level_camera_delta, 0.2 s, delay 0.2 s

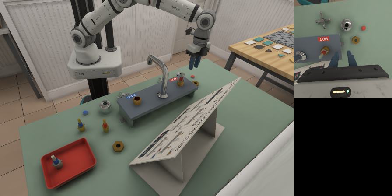R 260 439 721, 0 100 0, 83 0 56, 28. Camera 1414, 3 68 73, 100 -5 0

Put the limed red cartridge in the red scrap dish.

R443493452500500500500
